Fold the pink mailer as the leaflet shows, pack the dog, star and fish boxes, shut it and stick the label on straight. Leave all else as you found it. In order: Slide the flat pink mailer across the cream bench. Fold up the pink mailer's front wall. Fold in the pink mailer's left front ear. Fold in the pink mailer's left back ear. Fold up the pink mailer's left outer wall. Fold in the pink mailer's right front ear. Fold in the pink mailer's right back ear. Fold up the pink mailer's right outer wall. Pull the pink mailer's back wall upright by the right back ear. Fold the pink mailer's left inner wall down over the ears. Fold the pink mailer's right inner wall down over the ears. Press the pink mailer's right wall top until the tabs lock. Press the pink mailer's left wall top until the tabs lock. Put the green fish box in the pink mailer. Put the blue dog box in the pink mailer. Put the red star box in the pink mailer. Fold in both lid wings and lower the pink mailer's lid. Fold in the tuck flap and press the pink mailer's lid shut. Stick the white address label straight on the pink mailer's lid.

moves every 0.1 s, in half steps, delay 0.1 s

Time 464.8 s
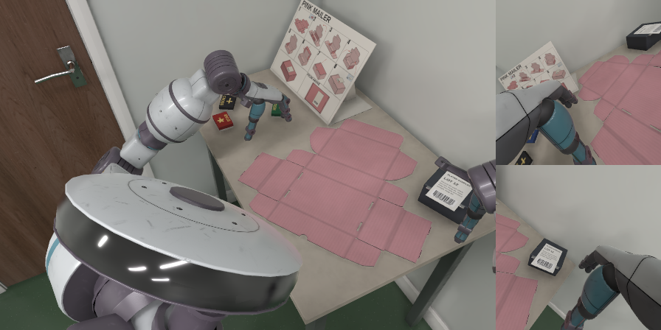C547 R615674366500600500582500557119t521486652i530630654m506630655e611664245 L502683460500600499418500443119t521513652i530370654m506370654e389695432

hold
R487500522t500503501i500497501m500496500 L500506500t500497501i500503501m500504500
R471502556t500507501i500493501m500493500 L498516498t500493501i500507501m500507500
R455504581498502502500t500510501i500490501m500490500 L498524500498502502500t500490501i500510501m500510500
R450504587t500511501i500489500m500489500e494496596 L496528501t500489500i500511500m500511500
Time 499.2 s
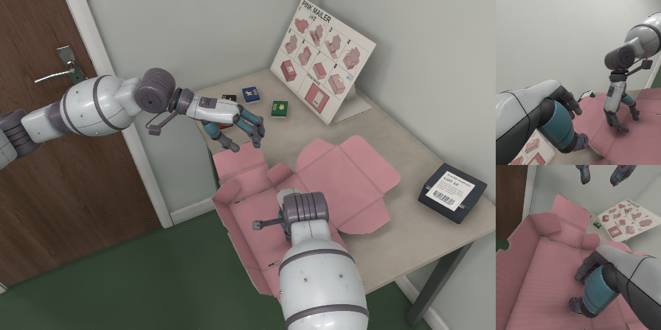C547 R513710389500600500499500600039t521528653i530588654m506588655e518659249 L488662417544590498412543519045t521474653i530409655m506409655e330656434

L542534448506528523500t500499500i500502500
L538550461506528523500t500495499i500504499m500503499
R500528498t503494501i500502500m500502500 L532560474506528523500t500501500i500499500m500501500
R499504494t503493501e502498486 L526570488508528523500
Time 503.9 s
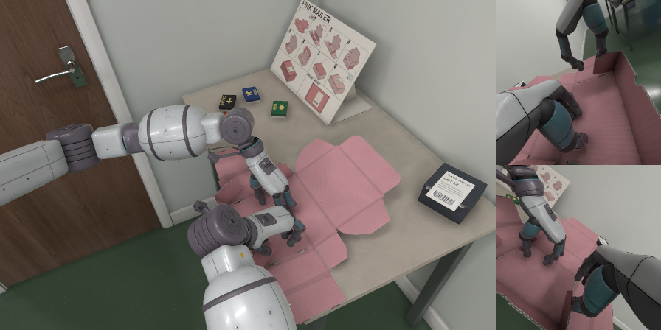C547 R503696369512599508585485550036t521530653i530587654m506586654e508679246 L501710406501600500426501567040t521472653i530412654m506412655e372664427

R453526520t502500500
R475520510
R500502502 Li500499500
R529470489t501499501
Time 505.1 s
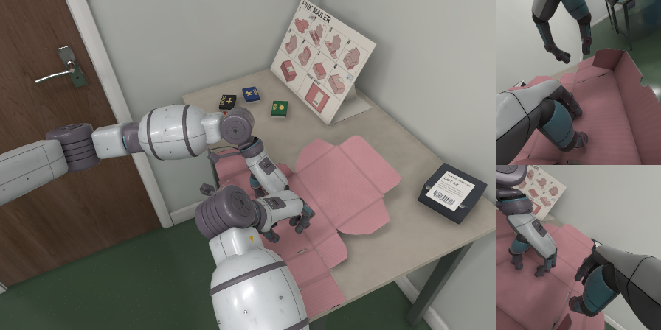C547 R509685371512599508585485550037t522529654i530587654m506586654e510675248 L501710406501600500426500567039t521472654i530412655m506412655e372664427

hold
R505506503
R507508505 Li499500500
hold
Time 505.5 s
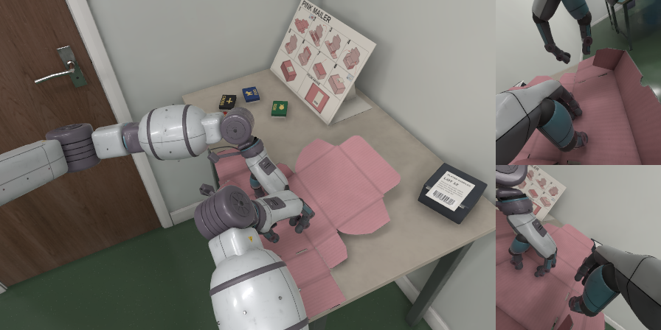C547 R509685371513599508585485550037t522529654i530587654m506586654e510675248 L501710406501600500426500567039t521472654i530412655m506412655e372664427

Lt502498500
Li500501500
hold
R526510496498502502500t500497499i500503500m500504500
R562520486497508505500e508490472
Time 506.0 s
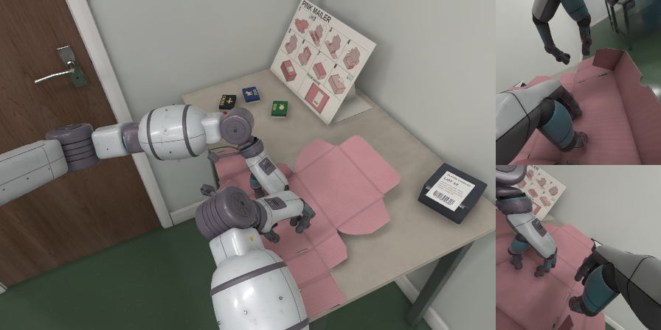C547 R509686371513599508585485550037t522529654i530587654m506586654e510675248 L501710406501600500426500567039t521472653i530412655m506412655e372664427

R591528477495512507500t500497500i500503500e510488464
R599530475495512509500e508490464
R599530475497512509500e505492469
R597528476497514509500e506490473
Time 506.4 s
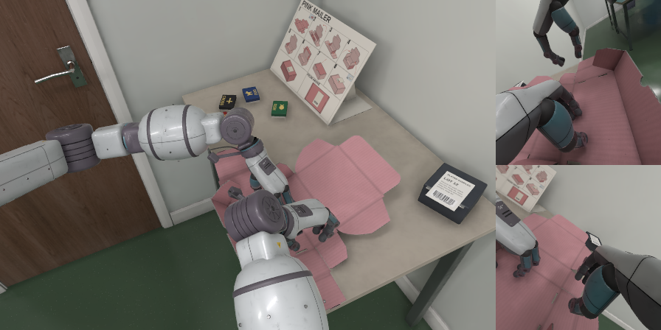C547 R524690366509600504589490545044t521526653i530590654m506590654e512673242 L501710406501600500426500567039t521472653i530412655m506412655e372664427

R593536476497514507500e503494479
R588546481497514507500e500498486
R565568491495512507500e493510497
R537588504495512507500e486524511
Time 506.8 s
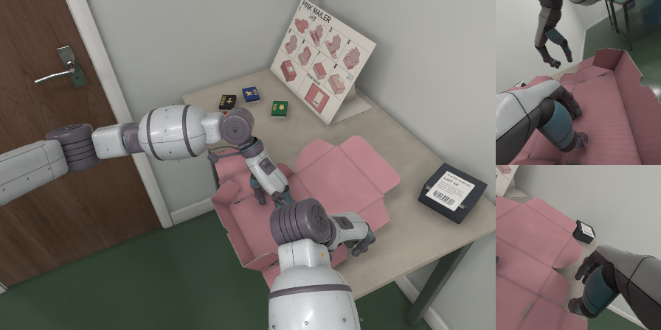C547 R543697361503600502593496536044t521526653i530590654m506590654e512671237 L501710406501600500426500567039t521472653i530412655m506412655e372664427

R501578520497510505500e483530521 Lt503497500
R473540531e488522526
R459504523502502498500
R460486505501500496500
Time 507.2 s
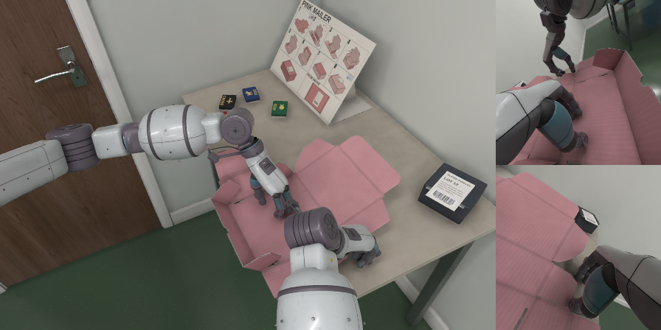C547 R545709363499600500595501530044t521526653i530590654m506590654e510676241 L501710406501600500426500567039t521472653i530412655m506412655e372664427

R464478488501500494500 Li500501500
R459474485501500494500
R452474490504500489500
R447474499505498483500
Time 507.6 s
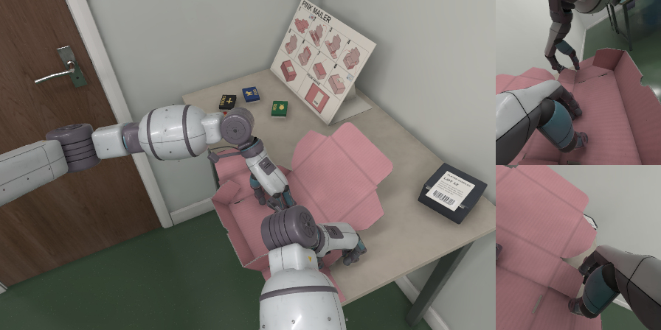C547 R536705361504600501595496530045t521526653i530591654m506590654e509677240 L501710406501600500426501567039t521472653i530412655m506412655e372664427

R447478513507494479500e498502502
R452482528507488479500i500498501e502498510
R462488543505484483500 Lt502496500
R473494555502480489500
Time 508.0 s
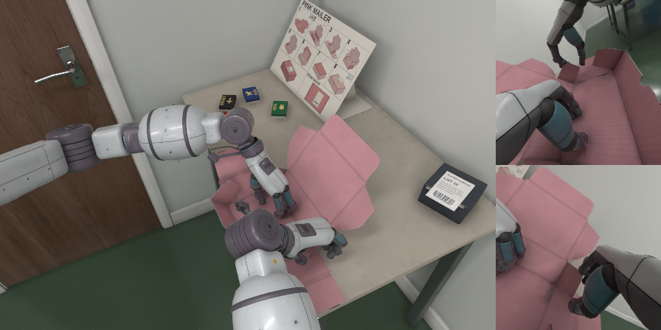C547 R525699363518598507593481533045t521526653i530591655m506590654e509678239 L501710406501600500426501567039t521472653i530412655m506412655e372664427

R491506566501480496500
R512522573500480500500i501499499
R524542569500484502500e497500533
R524554559e493506530
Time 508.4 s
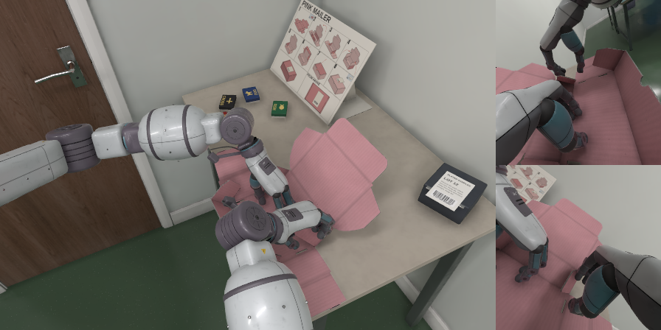C547 R523699376522597511586476545044t521525653i529589655m506590654e508678246 L501710406501600500426501567039t521472653i530412655m506412655e372664427

R517548540
R510528521i500501500
R514500502
R525476490i500502500
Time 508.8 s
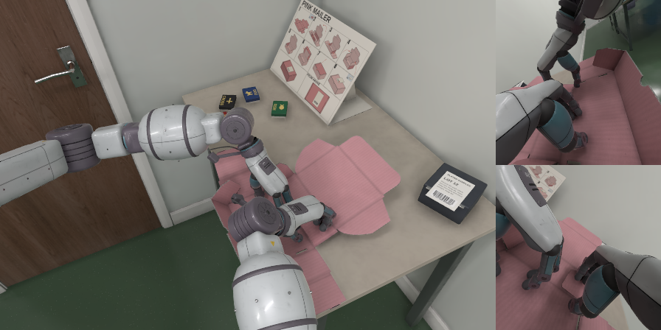C547 R525706384521597512585476548044t521526653i530588654m506590654e507679251 L501710406501600500426501567039t521472653i530412655m506412655e372664427

R534460484
R536456482
R508448485501500496500t500497500i500505501m500503500e516476485 Lt503496500
R466440489505500491500t500493500i500508501m500507500e511482494
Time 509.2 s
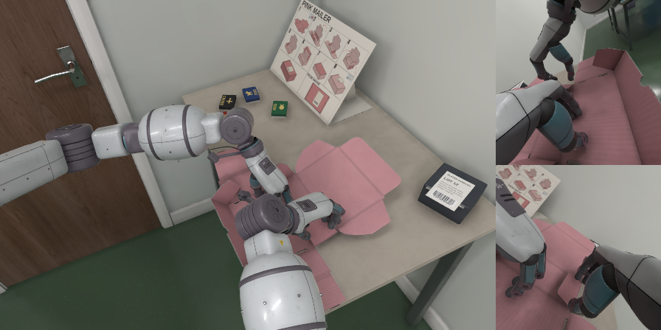C547 R531699381521597512585476548044t521526653i530590654m506590654e509676248 L501710406501600500426501567039t521472653i530412655m506412655e372664427

R438432490508500487500t500490500i500510500m500510500e506490501
R429432485508498485500t500489500i500509500m500510500e502496502
R441448463508498485500m500507500e502498477
R460472432508500485500e502500439
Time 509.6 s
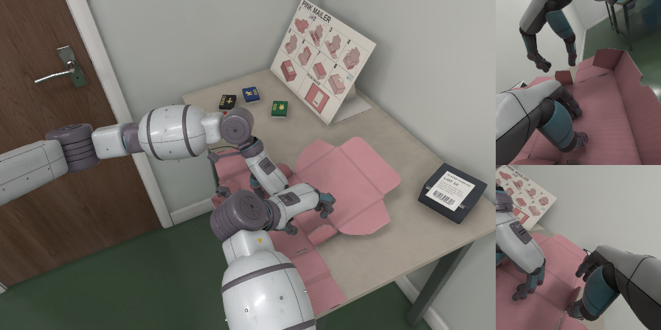C547 R520684378529594517582466547063t521517654i530600655m506600655e511674247 L501710406501600500426501567039t521472653i530412655m506412655e372664427

R479494408510500484500e500500405
R489506398510500484500e495498385 Lt502496501
R491518398508500485500e490496380
R490528400508500485500e482494377
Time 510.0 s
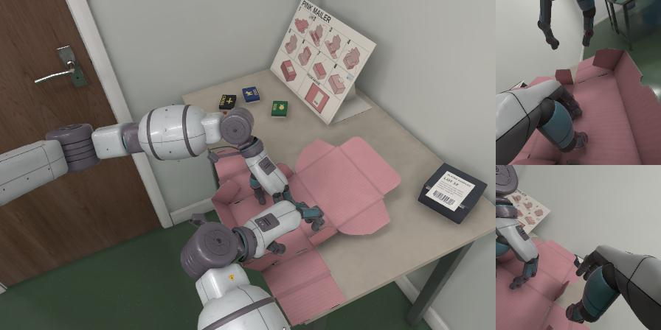C547 R514679361540588524576453544070t521513654i530603655m506603655e511673230 L501710406501600500426501567039t521472653i530412655m506412655e372664427

R487548411508500485500e475498385 Li500502500
R484568426508500485500e467506398
R480586440508500485500e462516415
R481594448508500485500e459520426
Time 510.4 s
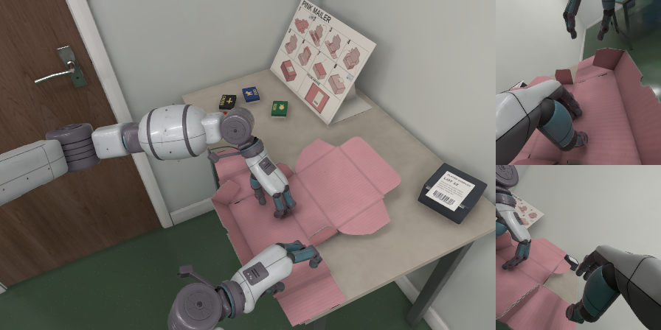C547 R511687342550581530570441541070t521512654i530603655m506603655e506673207 L501710406500600501426500567039t521471654i530412655m506412655e372664427

R486600462510500484500e460524444 Lt502497499
R492604477510498484500e461530462
R498582490506498489500e473524482
R502544498
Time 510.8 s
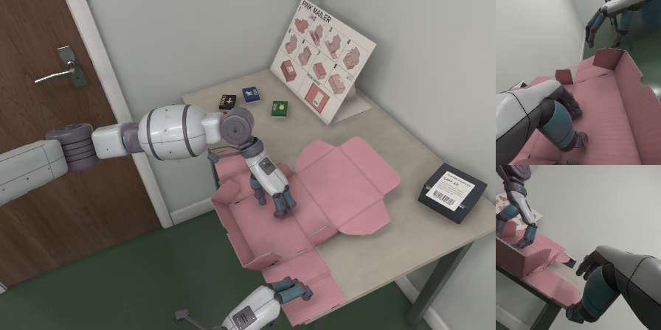C547 R508706333559572536562431537070t521512654i530603655m506603655e497678195 L501710406501600500426500567039t521472653i530413655m506412655e372664427

hold
Li500501500
Lt502496500
hold
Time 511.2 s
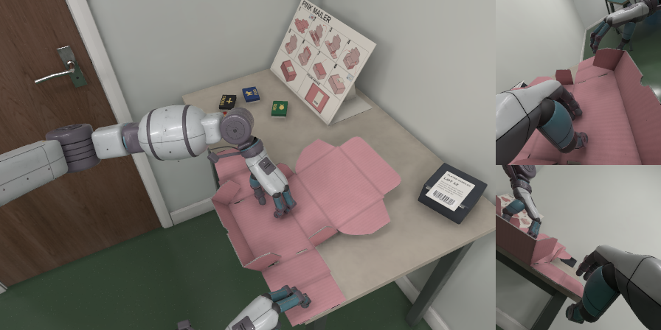C547 R507711333561570537560429536070t521512654i530603655m506603655e496679194 L501710406501600500426501567039t521472653i530413655m506412655e372664427

hold
R505502503 Lt502495500
hold
R503502504 Li500501500
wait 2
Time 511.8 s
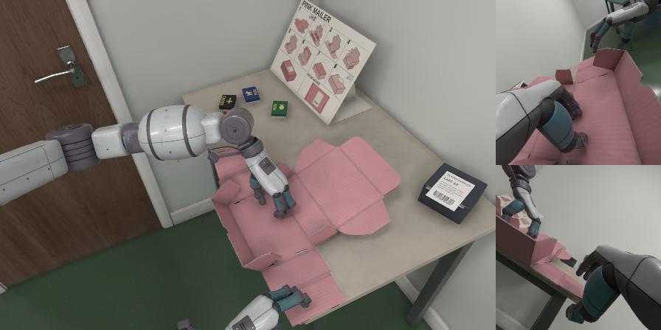C547 R507711333561570537560429536070t521512654i530603655m506603655e496679194 L501710406501600500426501567039t521472653i530413655m506412655e372664427

R533506517
R559508527
R557502525 Lt503495501i500501500
R533490515
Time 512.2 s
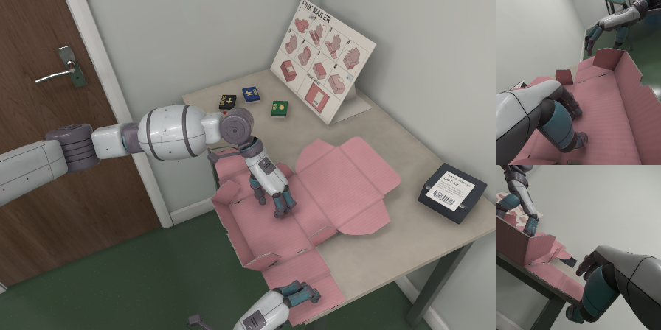C547 R515711336561571536560429537070t521512654i530603655m506603655e497679195 L501710406501600500426501567039t521472653i530412655m506412655e372664427

R517468507e515482504
R511450506e517476503 Lt502496500
R511446508t500502500e517478503
R510442513e517480505
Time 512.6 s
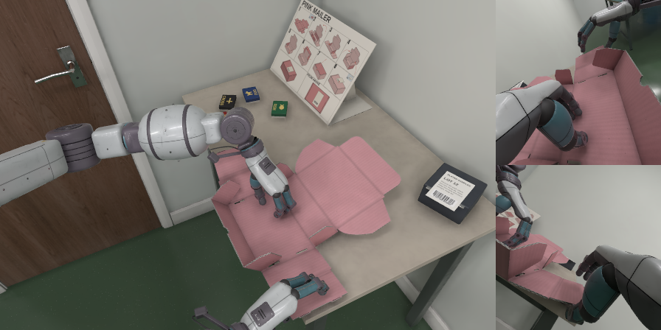C547 R517703337561571537560429536072t522510653i530603655m506603655e500676196 L501710406500600501426500567038t522471654i530412655m506412655e372664427

R504430526500490500500t500503500e522474509
R495414543500482500500e529466514
R486416561500476502500t500504500e529470528
R478424575500476502500e530480544
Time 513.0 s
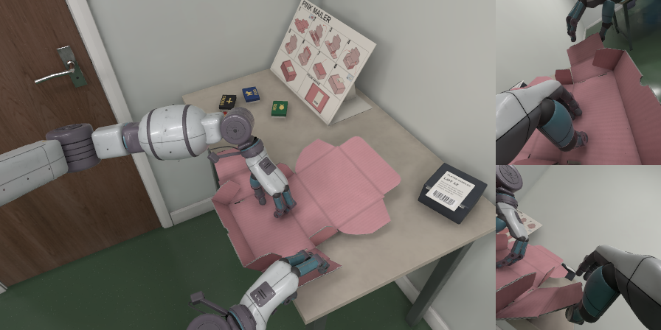C547 R517687343558570541557429541071t521511653i530603655m506603655e504670198 L501710406501600500426500567039t521471654i530412655m506412655e372664427

R472442586500476502500e526492559 Lt502497500
R466456591500478500500e522504571
R465474593500486500500e515518589 Lt502497499
R464490591e506532600
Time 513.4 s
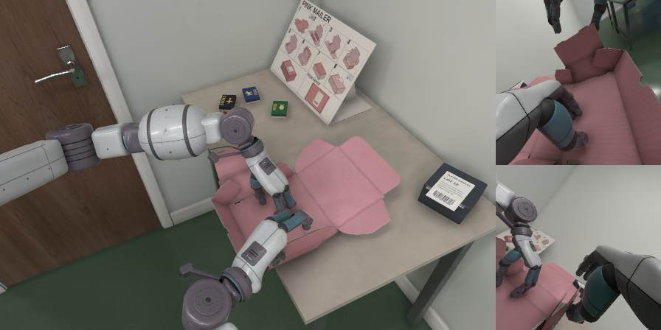C547 R509675360550571550550429550069t521513653i530603655m506603655e509668210 L501710406501600500426500567039t521471654i530412655m506412655e372664427

R468504586e498536598 Lt502497499
R472514576t501501500e493534582
R484514547
R498508514t502500500
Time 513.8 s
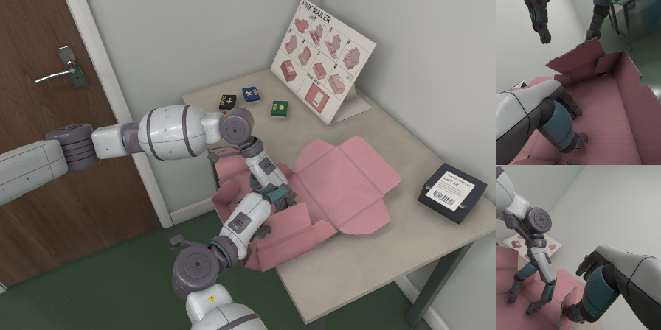C547 R502675377550571550549429551069t520514653i530603655m506603655e510675229 L501710406501600500426501567039t521472653i530413655m506412655e372664427

R522498462
R540494422t503499500e510464399 Lt502496501
R545502407e505454382
R543506418498500502500e500454392
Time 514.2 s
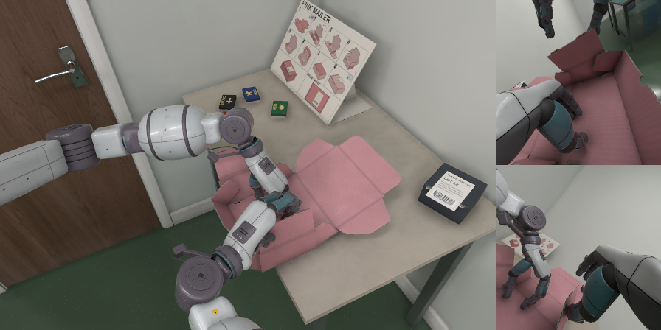C547 R507674367550571550549429550069t522513653i530603655m506603655e510673222 L501710406501600500426501567039t521472653i530412655m506412655e372664427

R541478439488500512500e514436427
R538442457479498520500t500502500i499499500m500498500e530414461
R524434488476486516500t499506500i499495500m500495500
R508454513477474508500t499509500i500492500m500491500
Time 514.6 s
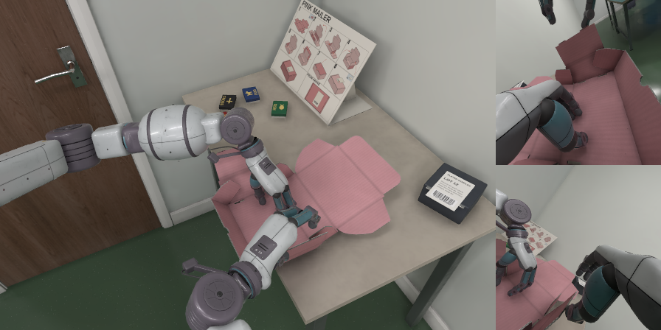C547 R514667354543579544554438557069t522513653i530602655m506603655e513659206 L501710406501600500426500567039t521472653i530413655m506412655e372664427

R505472528480468503500t499511500i500490500m500489500
R508482535482466503500t500511500i500489500m500489500
R511494541482466503500t500510500i500489500m500489500
R513506542482466503500t500508500i500494500m500495500
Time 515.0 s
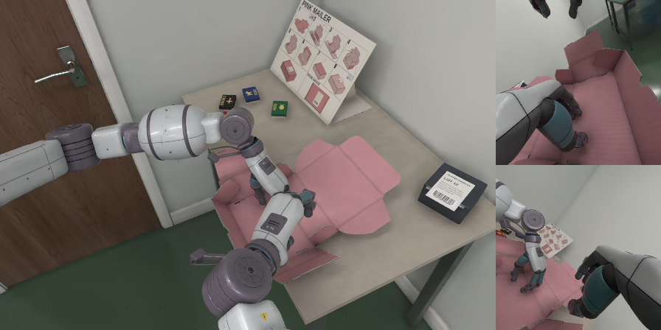C547 R513661359532586541540449576044t522526653i530590655m506590655e517647206 L501710406501600500426500567039t521471653i530412655m506412655e372664427

R513516542482466503500t500502500i500495500m500496500
R517522542482466503500t500503500m500498500e516462526
R519526539482466503500t500504499i500495499m500497499e517460530 Lt502497500
R520528537482466503500t499500500i500500499m500499500
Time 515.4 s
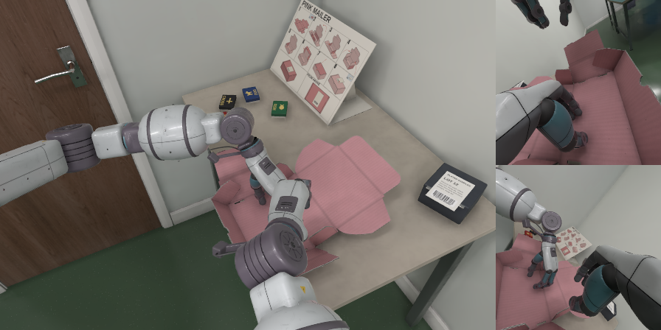C547 R515664366521591535521460589033t522531653i530584655m506585655e521640211 L501710406501600500426500567039t521472653i530412655m506412655e372664427

R522532533482466503500t499500500 Li501500500
R525532530482466501500t500499500i500502500
R528534524482466501500
R528534520482466503500
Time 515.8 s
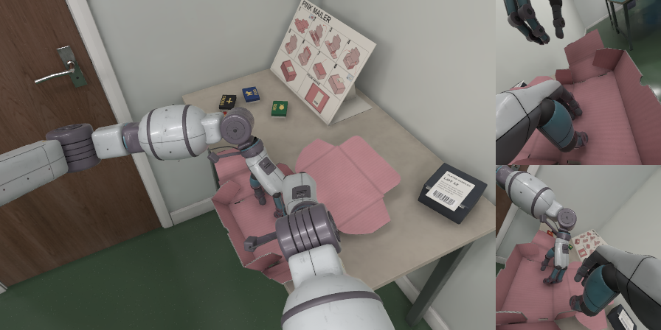C547 R519670372513595527498473596032t521532653i530584654m506584655e524633218 L501710406501600500426500567039t522471653i530412655m506412655e372664427

R529536515482466503500 Li500501500
R529536514482466503500e507490543
R531538513482468501500e506496548 Lt501498500
R531536513482468501500 Li499501500
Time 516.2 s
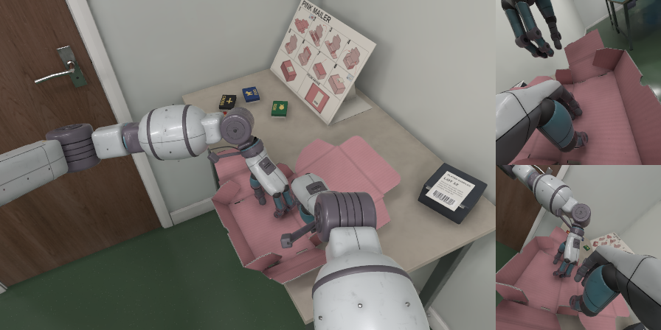C547 R524676374506598517475485596032t521532653i530584654m506584655e525631226 L501710406501600500426500567039t522471653i530412655m506412655e372664427

R537550514486474502500
R545558515490484502500
R534544511494492501500
R515520506
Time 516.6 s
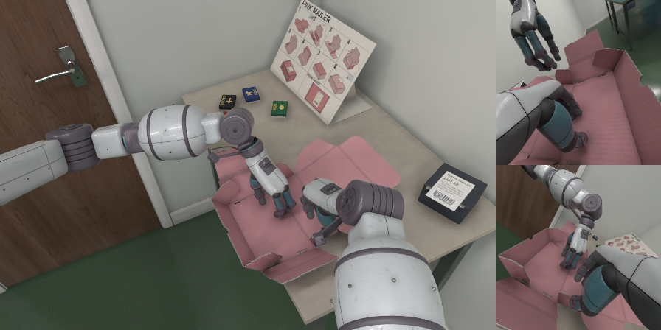C547 R531686375503600509460493591032t521532653i530584654m506584655e526634236 L501710406501600500426500567039t521472653i529413654m506412655e372664427

hold
hold
R511532506
R518560509e495520509 Li501500500
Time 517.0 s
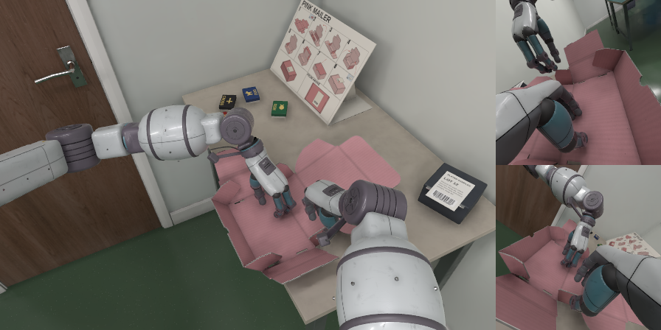C547 R531686375503600509460493591032t521532653i530584654m506584655e526635238 L501710406501600500426501567039t521472653i529413654m506412655e372664427

R520576511e494528513
R520568511e494526513
R513548508
hold
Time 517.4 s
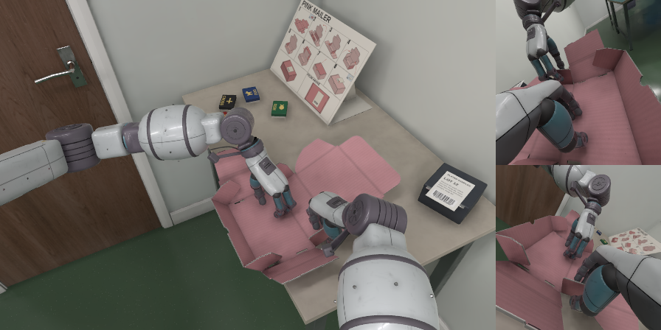C547 R535700377503600509459493591032t521532653i530584654m506584655e525640240 L501710406501600500426500567039t522472653i530412654m506412655e372664427

hold
Rt500501500i500499500m500498500
Rt500504500i500496500m500495500 Lm500500499
Rm500495500
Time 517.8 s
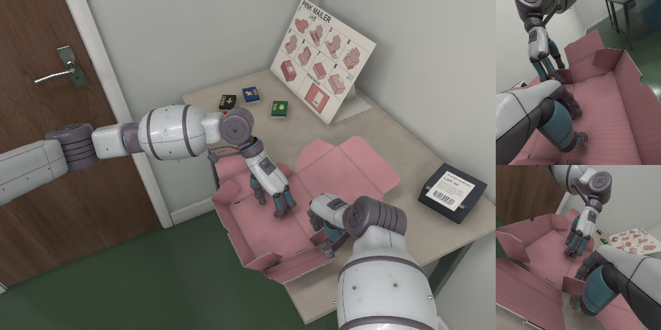C547 R535700377503600509460493591031t522532653i530584654m506583655e524641240 L501710406501600500426500567039t522472653i530412654m506412655e372664427

Rt500504500i500496500m500495500
Rt500503500i500496500m500495500
Rt500503500i500496500m500495500 Li500500501m500500501
Rt500503500i500496500m500495500
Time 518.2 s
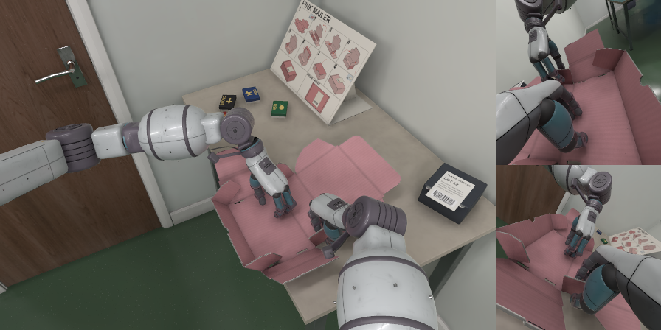C547 R535700377503600509460493591020t522537653i530578654m506577655e524641240 L501710406501600500426500567039t522472653i530412654m506413654e372664427

Rt500503500i500496500m500495500
Rt500503500i500496500m500495500 Lt501497501
Rt499503500i500496500m500494499
Rt499503500i500496500m500494499
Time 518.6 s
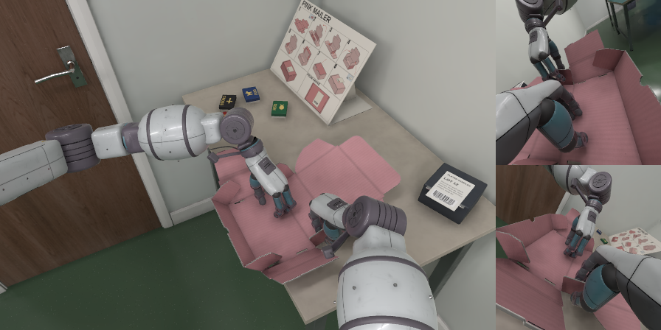C547 R535700377503600509460493591012t522540653i530574654m506571655e524641240 L501710406501600500426501567039t521472653i530413655m506412655e372664427

Rt500503500i500495500m500495500
Rt500504500i500495500 Lt501498500
Rt500504500i500495500m500501500
Rt500499500m500499500 Li500500499
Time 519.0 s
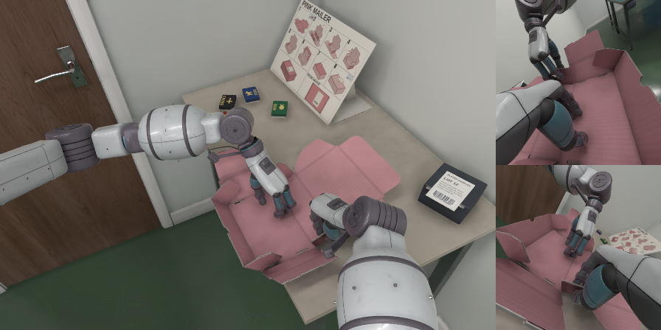C547 R535700377503600509460493591004t521543653i530568655m506566655e524641240 L501710406501600500426501567038t521471654i530413655m506412655e372664427

Rt501504499i500498499m500497499 Lt501498500
Rt501508497i500496498m501494498
Rt501514496i500494497m501494497 Lt501499500
R500506502500500500500t501512496
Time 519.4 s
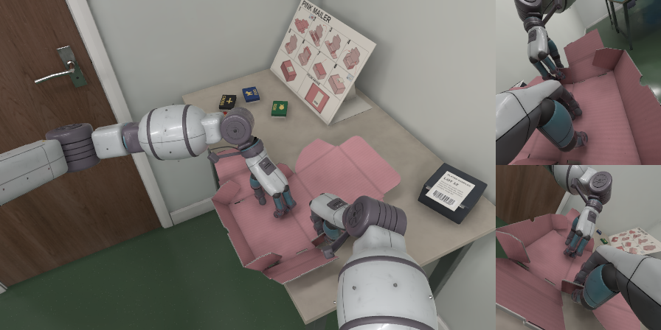C547 R535700377503600509460493591000t522545653i530565654m506566655e524641240 L501710406500600501426500567038t521471653i530412654m506413655e372664427

R488502498501500496500t501512497i500494498m500493497
R473498494503500491500 Lt501499500
R462502488504500489500
R459508485504500489500t502512496 Lm499499499
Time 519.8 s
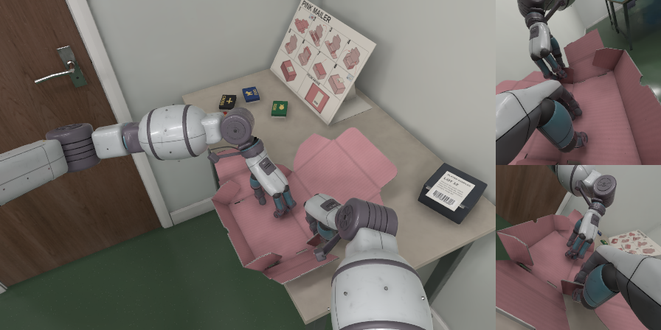C547 R531699376508599511459493591000t521545653i530564653m506565654e524640238 L501710406500600500426500567038t521472653i530413654m506413655e372664427

R461516482505500491500 Li500499501
R463522484505500491500e499498470 Lm500499500
R467526487505500491500
R474526488503500491500
